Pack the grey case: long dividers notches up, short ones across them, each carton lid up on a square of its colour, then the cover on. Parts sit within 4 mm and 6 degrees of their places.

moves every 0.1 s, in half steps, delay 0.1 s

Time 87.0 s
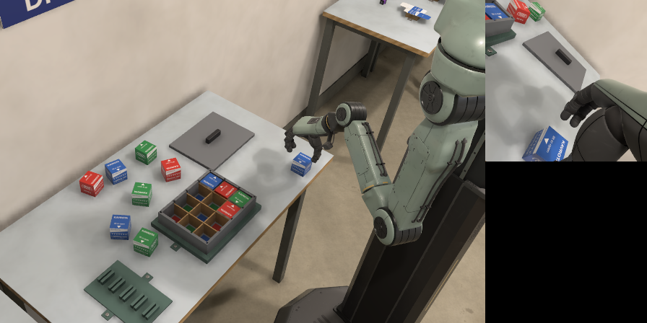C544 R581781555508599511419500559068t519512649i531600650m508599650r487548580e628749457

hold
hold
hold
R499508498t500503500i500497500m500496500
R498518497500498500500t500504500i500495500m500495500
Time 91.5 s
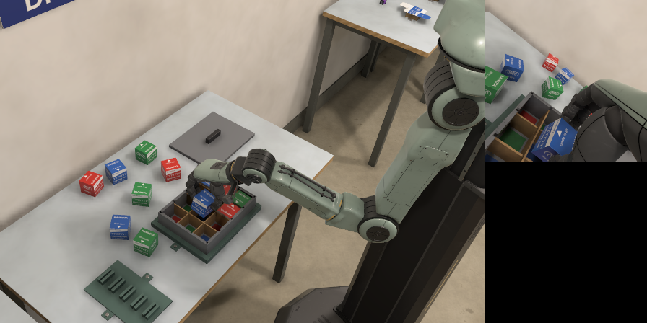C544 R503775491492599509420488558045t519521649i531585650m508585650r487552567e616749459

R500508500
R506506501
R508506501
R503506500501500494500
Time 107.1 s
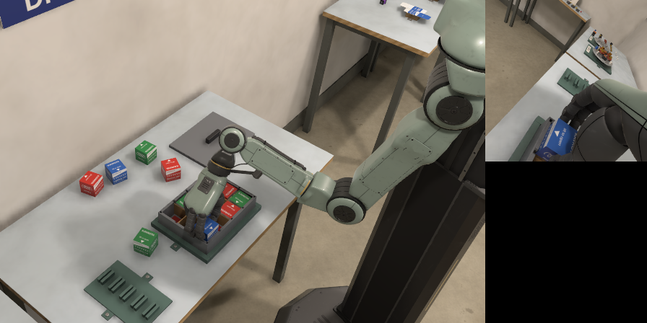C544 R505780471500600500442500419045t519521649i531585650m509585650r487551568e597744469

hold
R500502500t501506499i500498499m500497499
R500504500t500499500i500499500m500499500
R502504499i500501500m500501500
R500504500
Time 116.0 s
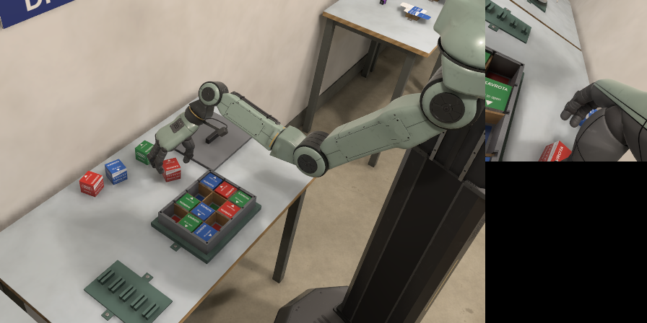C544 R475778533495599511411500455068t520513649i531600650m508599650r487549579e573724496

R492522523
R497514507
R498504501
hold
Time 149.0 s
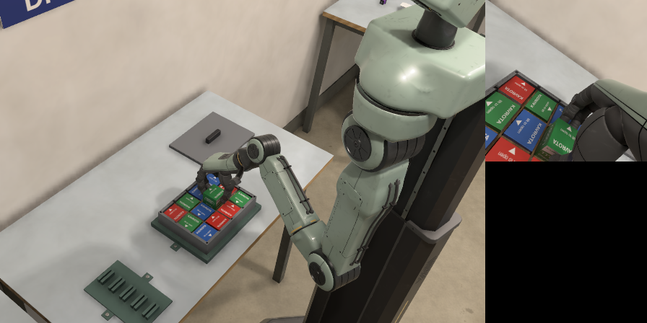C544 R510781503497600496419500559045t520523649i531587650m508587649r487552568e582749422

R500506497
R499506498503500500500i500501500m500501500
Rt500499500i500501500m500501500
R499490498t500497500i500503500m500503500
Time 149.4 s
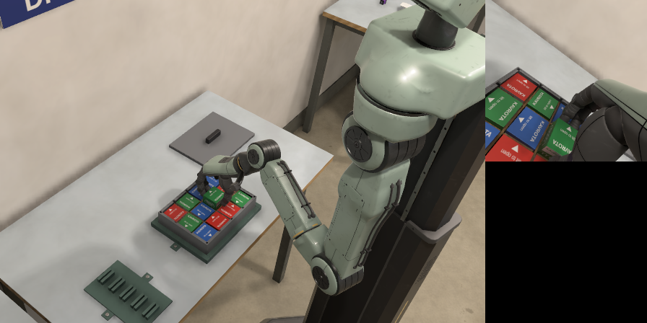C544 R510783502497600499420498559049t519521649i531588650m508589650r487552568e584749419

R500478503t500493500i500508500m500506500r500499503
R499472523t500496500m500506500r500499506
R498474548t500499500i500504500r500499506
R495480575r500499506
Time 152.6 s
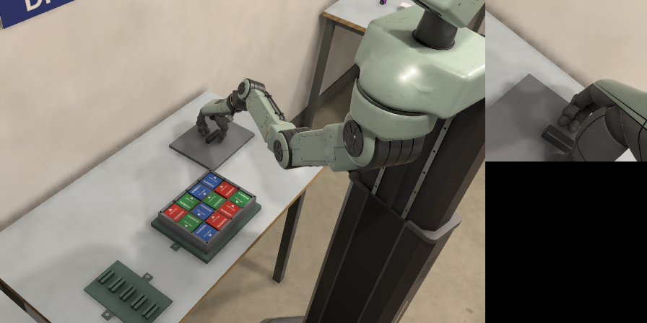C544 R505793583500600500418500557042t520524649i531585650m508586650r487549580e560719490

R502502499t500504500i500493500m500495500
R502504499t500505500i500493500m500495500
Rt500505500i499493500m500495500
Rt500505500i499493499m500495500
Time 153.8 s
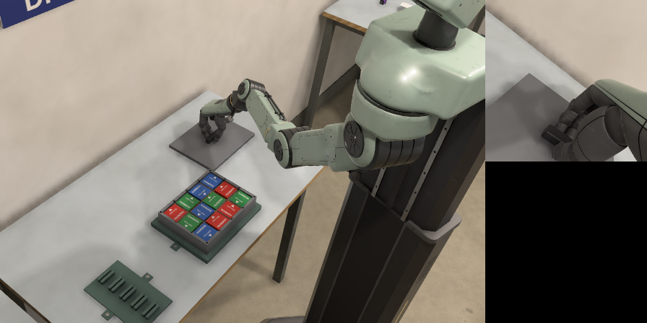C544 R505793583500600500418500557014t520537650i531570650m508569651r487549580e560719490

Rt502522493i498491496m499491495
R500502500r500500496
R500488500r500500497
R500466497m499491496r500500497
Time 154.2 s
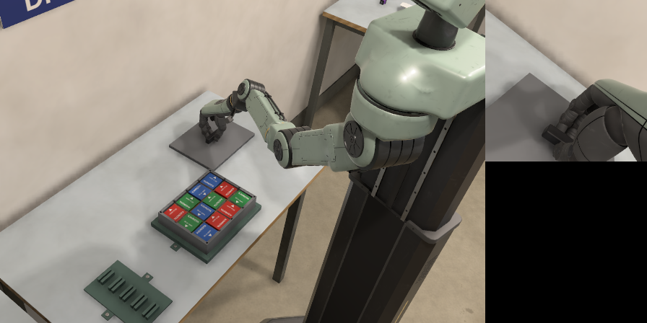C544 R505793583500600500418500557011t519539649i530569649m508569650r487549575e560719490

R499438491r500501497
R500418483
R501422464r500501497
R501438447499500498500
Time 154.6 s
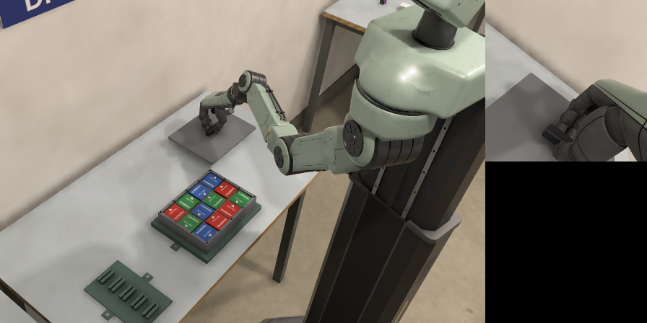C544 R505779581500600500418500557011t520539649i530569649m508569650r487550571e561725484

R499454431496500498500r500501497
R499472414
R502488397
R500496388497500500500t501520494r500501499
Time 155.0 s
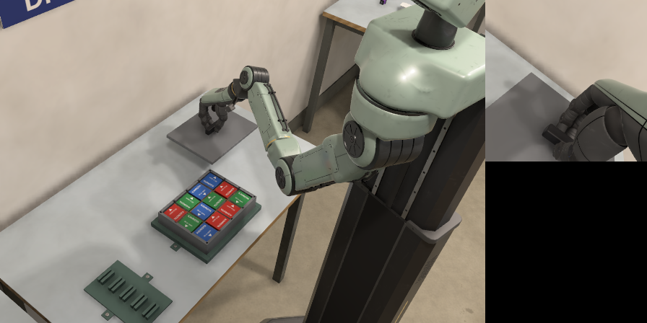C544 R505771564500600499418501558011t520539649i530569649m507569650r487551568e563735470

R500498388496500498500
R500500391494500499500
R500502391
R500502388496500498500
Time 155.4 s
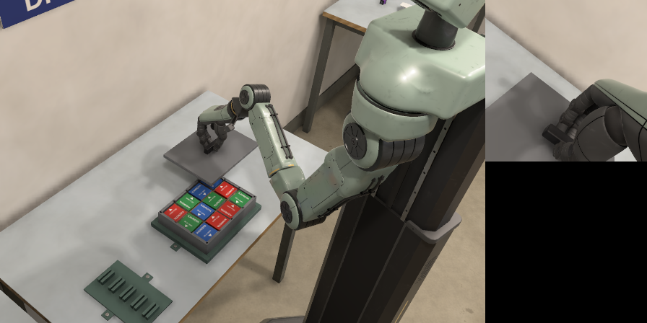C544 R505770540500600498418502558011t519540649i530569650m507569650r487552567e568744452

R500500388496500498500
R500500388
R501502393496500498500
R500502401
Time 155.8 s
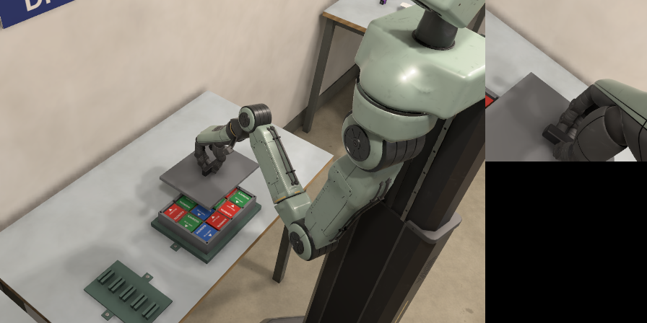C544 R506771515501600497419503558011t519540649i530569650m507569650r487552567e574748435

R500502416497500500500
R501504437
R500504463
R498502484
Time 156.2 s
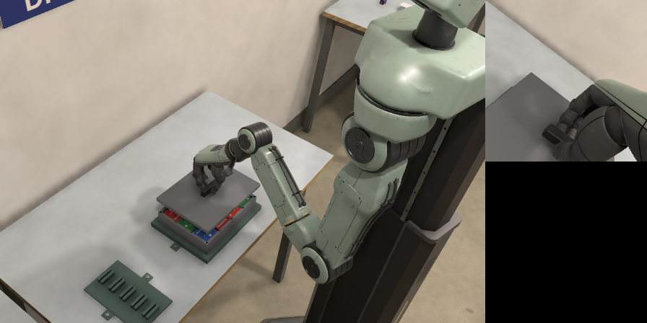C544 R506771500502600496419504558011t519540649i530569650m507569650r487552567e579749426

hold
hold
R500508500498498501500
R500516497498496501500m500490495
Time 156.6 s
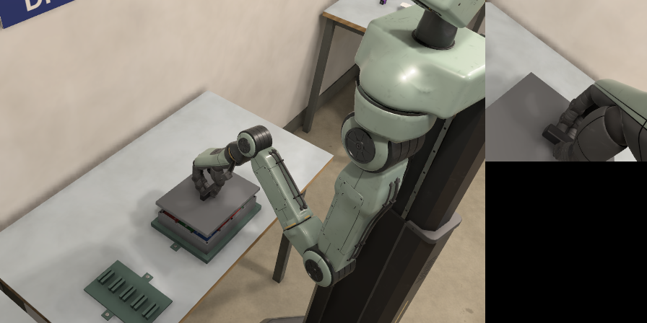C544 R505772498502600495419504558011t519540649i530569650m507569650r487552567e580749425

R500520497
R500516500
R500512500
R502510499
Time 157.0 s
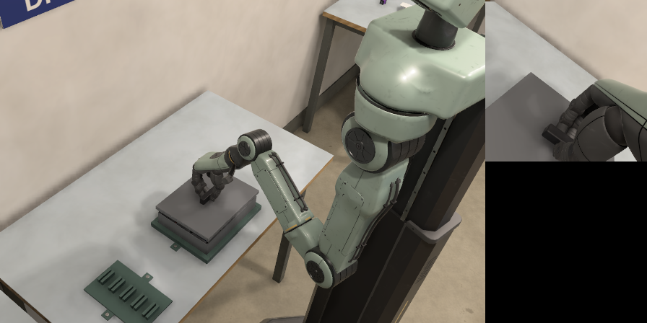C544 R505776498501600495418504557011t519540649i530569649m508569650r487552567e581749424

R501506494
R501504492502500499500
R501506492503500500500
R502508496504500502500
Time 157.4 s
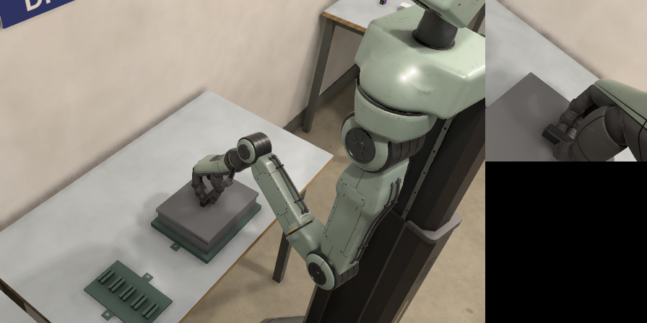C544 R506778496502600495418504557011t519540649i530569649m508569650r487552567e582749422

R502508499504500502500
R500508500506500501500
R500508500506500501500
R500506500
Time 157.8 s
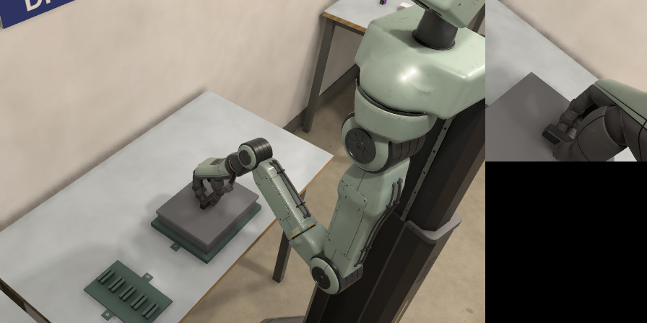C544 R506779496501600498418502557011t519539649i530569649m508569650r487552567e583749420

hold
R500500500
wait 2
R500502500t500510497i500496499m499495498
Rt500499500i500499500m500499500
Ri500501500m500501500
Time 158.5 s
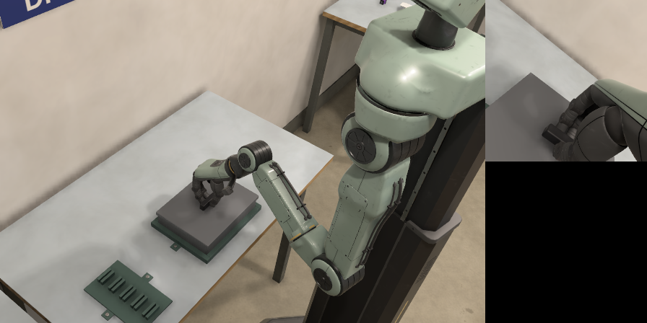C544 R506780496500600500418501557012t519538649i531570650m508569650r487552567e584749419

hold
Rt500500499i500501500m500501500
Rt500499500i500501500m500501500
Rt500495500i500505500m500505500r500500501
R500500500t500492500i500510500m500510500r500498506
R500488500t500487500i500512500m500512500r500497508
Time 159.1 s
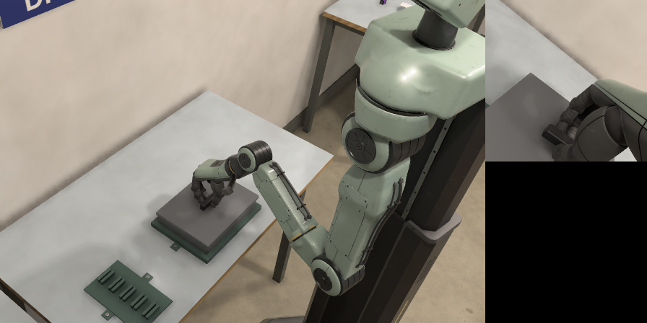C544 R506780496500600499418501557023t520534649i531576650m508576650r487551569e584749419

R500470500t500489500i500508500r500497508
R500442500t500497500r500499506
R500420500t500502500
R500410500r500500502
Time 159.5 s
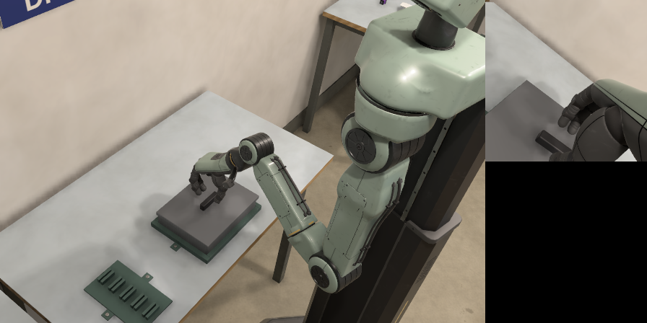C544 R506769496500600500418500557039t520526649i531584650m508584650r487548578e581749423

R500412500t500502500r500500501
R500432500
R500456500
R500480500
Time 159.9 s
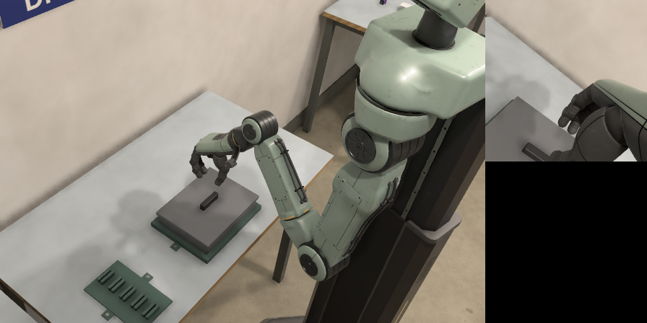C544 R506754496500600500418500557038t520528649i531584650m508584650r487548579e576749430

R500494500500500500500
hold
hold
hold
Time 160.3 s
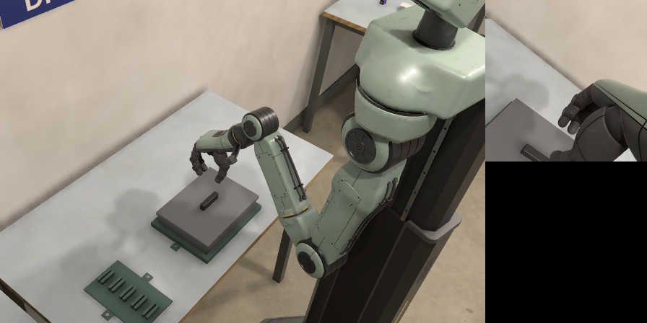C544 R506753496500600500418500557038t520528649i531584650m508584650r487548579e575749430

hold
hold
hold
hold
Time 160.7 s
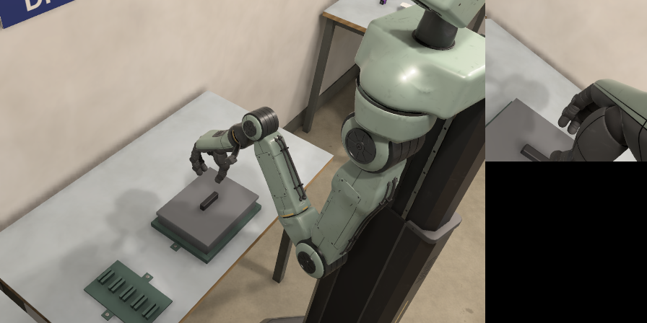C544 R506753496500600500418500557038t520528649i531584650m508584650r487548579e575749430

done
